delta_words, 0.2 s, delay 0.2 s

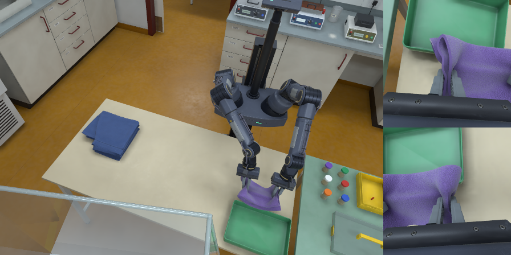R 345 1277 655, 1 91 -42, -95 14 30, 13. L 494 1277 608, -22 91 -35, -95 -12 29, 13. Base. Camera 1410, 4 77 63, 100 -5 0

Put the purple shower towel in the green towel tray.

R left 7 down 1 near 71 tipnear 3 cw 2 tipleft 1 close 6 L left 8 down 2 near 75 tipnear 3 cw 1 tipleft 1 close 6 B500500500
